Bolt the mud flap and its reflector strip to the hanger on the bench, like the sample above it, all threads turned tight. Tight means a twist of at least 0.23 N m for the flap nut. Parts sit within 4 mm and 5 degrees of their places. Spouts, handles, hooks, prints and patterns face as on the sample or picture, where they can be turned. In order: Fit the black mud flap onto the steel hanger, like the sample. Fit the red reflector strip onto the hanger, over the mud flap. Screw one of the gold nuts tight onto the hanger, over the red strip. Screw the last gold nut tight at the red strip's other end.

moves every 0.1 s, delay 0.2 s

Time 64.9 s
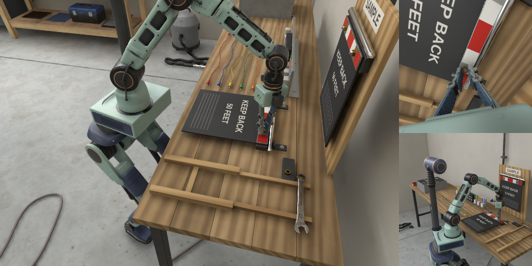C542 R560673450500600499598500522016e486560475

R499501502500546499500
R499501502500546499500
R499502502500547499500
R499502502500547500500
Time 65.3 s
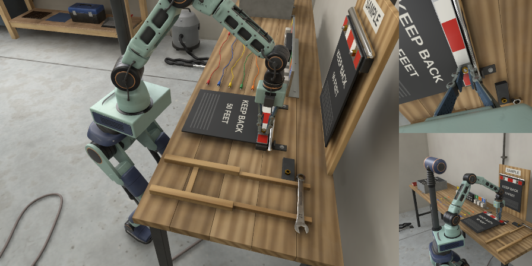C542 R559673450500600499589499454016e488561479

R499501502500547500500
R499501502500547500500
R500502502500546499500
R500502502500546499500
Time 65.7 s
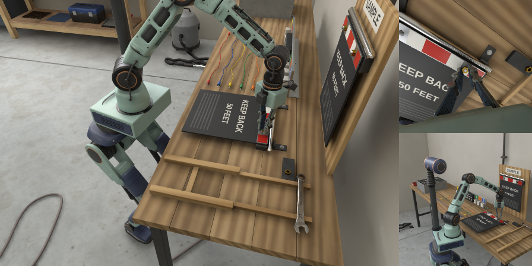C542 R559673450500600499537499407016e489562485

R500501502500545500511
R500501502500532500500
R500501501500516500500
hold
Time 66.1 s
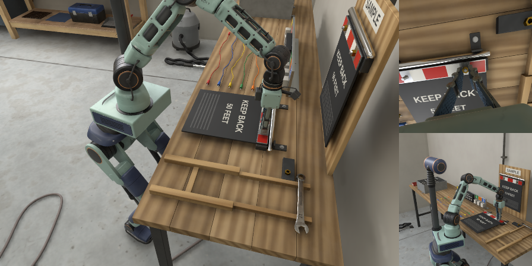C542 R559673450500600499477499403025e491564489

R500501500500501500500
R500500500
hold
hold
hold
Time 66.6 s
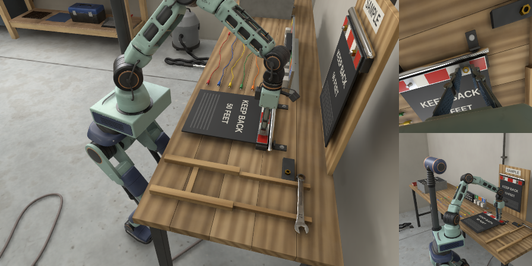C542 R559673450500600499473499404028e491564490

R500499499500477500500
R501499498500453500500
R501499498500443501500
R500499500500444501500
R500499501500444501500
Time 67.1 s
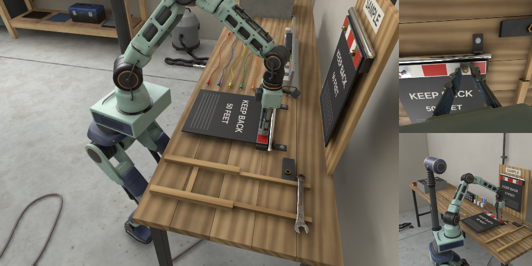C542 R560673450500600499517499401028e490562485

R499500500500444500500
R500500500501443500500
R500500500501443501500
R500500500500443501500
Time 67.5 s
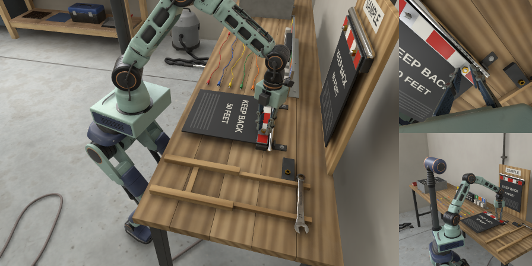C542 R559673450500600499585499448028e488560479

R500500500500443500500
R500500500500444501500
R500500500500443501500
R500500500500444501500
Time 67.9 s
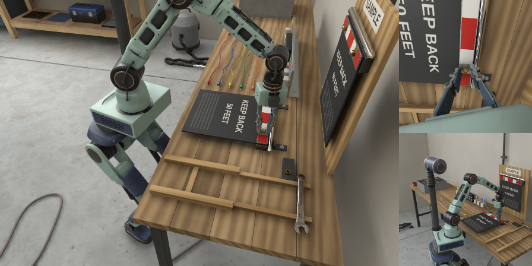C542 R559673450500600499592500540028e486560473

R500500500501444501500
R500500500501444501500
R500500500500444501500
R500500500500444500500
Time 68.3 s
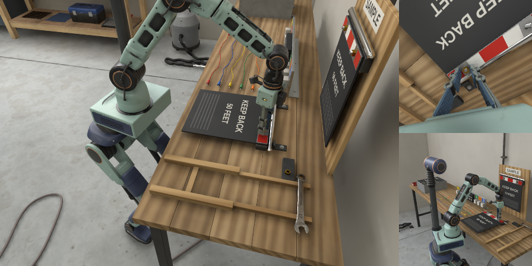C542 R560673450500600499540501591028e485560467

R500500500500443500500
R500500500500443501500
R500500501500444501500
R500500500501443501500
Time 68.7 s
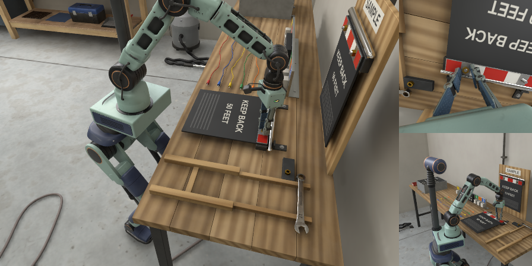C542 R559672450500600499449501586028e483560462

R500500500501444501500
R501500500500444501500
R500501500500443500500
R500500500500444500500
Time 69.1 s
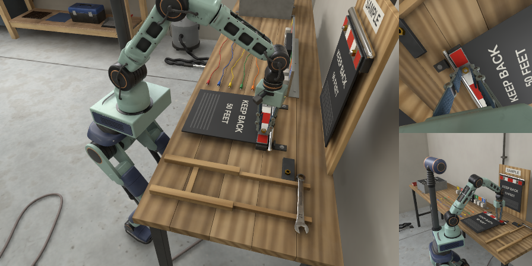C542 R560672450500600499404500528028e482561455

R500500500500445501500
R500500500500443501500
R500500500500444501500
R500500500500444501500
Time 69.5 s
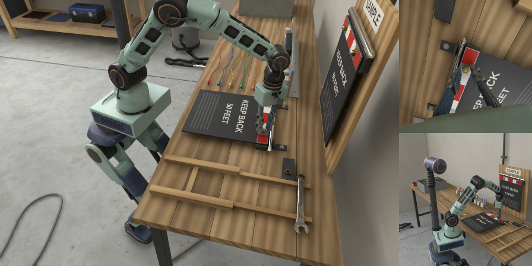C542 R560672450500600499415499447028e481563449

R500501500501447501482
R500500499501464500500
R500500500500483500500
R500500501500495500500
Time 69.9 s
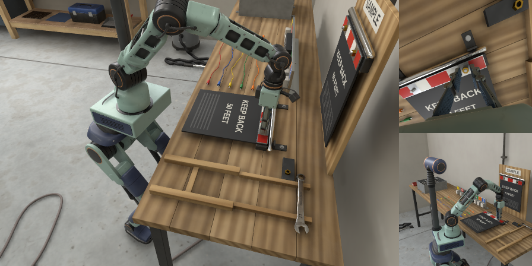C542 R560672450500600499482499402020e480566443

R500500500500499500500
hold
hold
hold
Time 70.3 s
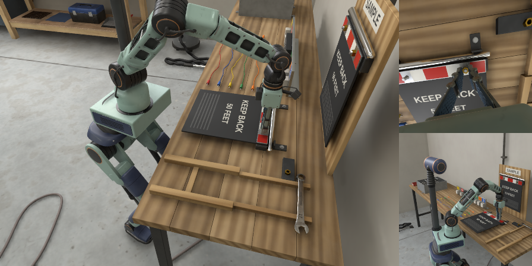C542 R560672450500600499487499401017e480566443

hold
R500500500500524500500
R500500500500547499500
R500500500500556499500
R500500500500557499500
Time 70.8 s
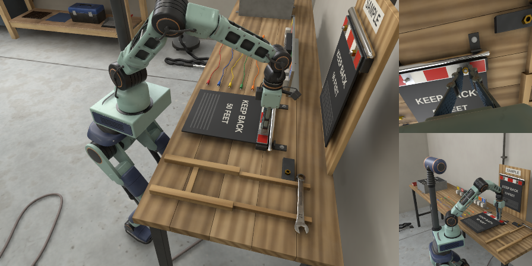C542 R560672450500600499454499411016e480564445

R500500500500557499500
R500500500499557499500
R500500500499557499500
R500500500500557499500
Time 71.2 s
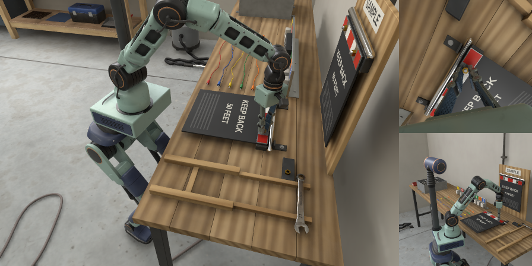C542 R560672450500600499403500476016e481562452

R500500500500557499500
R500500500500556499500
R500500500500557499500
R500500500499557499500
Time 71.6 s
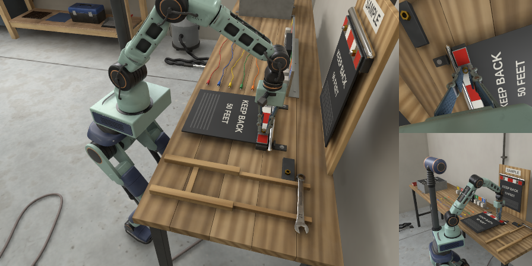C542 R559673450500600499412500548016e483560458

R500500500499556500500
R500500500500556499500
R500500500500557499500
R500500500499558499500
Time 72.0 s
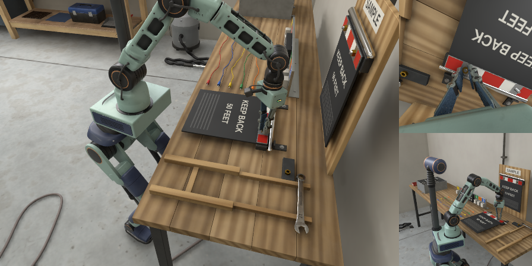C542 R559673450500600500489500599016e484560464

R500500499499557500500
R500500499500556499500
R500500499500557499500
R500500499499556500500
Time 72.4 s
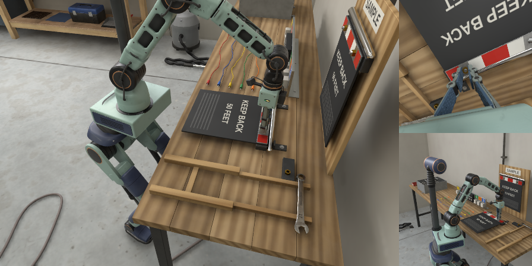C542 R559673450500600500568500573016e485560470

R500500499499557500500
R500500499499557499500
R500500499499556499500
R500500499499557499500
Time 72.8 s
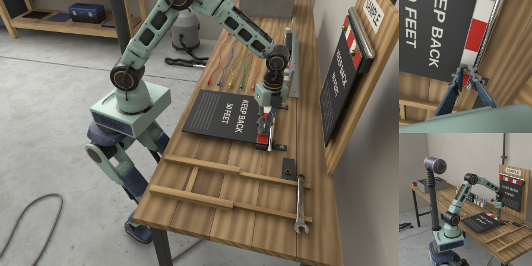C542 R560673450500600500600500507016e487560476

R500500499499556499500
R500500499499556499500
R499500499499557499500
R499501499499557499500
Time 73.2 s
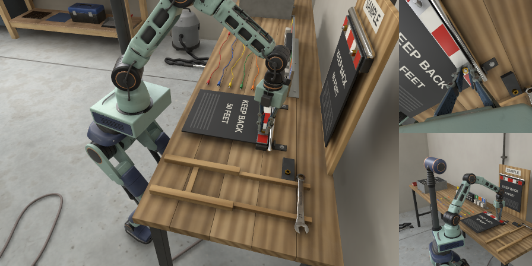C542 R560673450500600500572500430016e489562482

R499501499499556500500
R499501499499554500511
R499500499499536500500
R499500500500518500500
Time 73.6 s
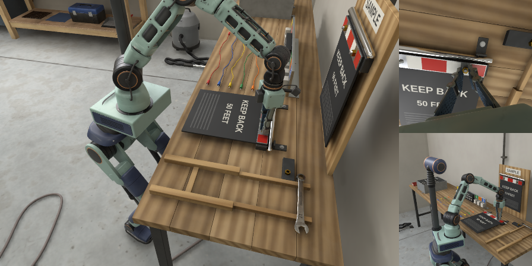C542 R560673450500600500495500400016e491563488

R500501501500505500500
hold
hold
R501500500500500500500
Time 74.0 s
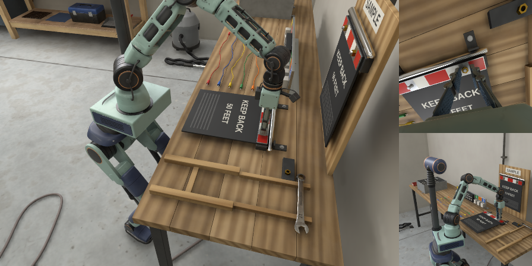C542 R559673450500600499470499405028e491564489

hold
R500500500
hold
hold
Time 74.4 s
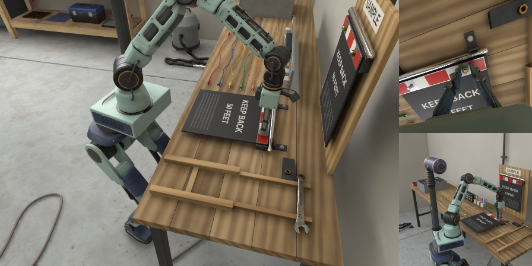C542 R560673450500600499470499405028e491564489

hold
R500500500500476500500
R500500501500453501500
R499500500500444501500
R500500500500444500500
R500500500500442500500
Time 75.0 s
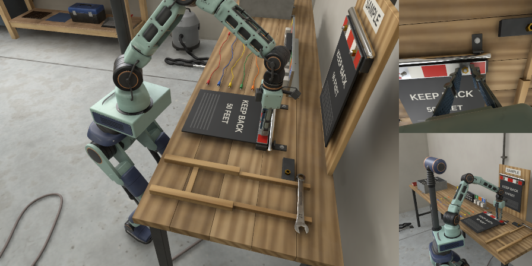C542 R559673450500600499524499403028e490562485

R500500500500443501500
R500500500500444501500
R500499500501444501500
R500500500501444501500
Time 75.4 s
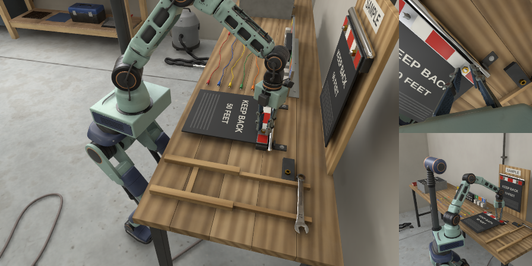C542 R559673450500600499584499446028e488561479

R500500500500443500500
R500500500500443500500
R500499500500443501500
R500500500500444501500
